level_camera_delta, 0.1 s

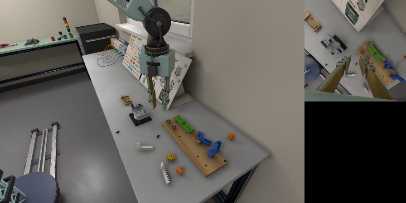R -4 416 554, -3 100 -1, 93 2 -38, 37. Base. Camera 557, -5 58 81, 100 8 0

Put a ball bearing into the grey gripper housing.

R536525504501493497500 B500500500
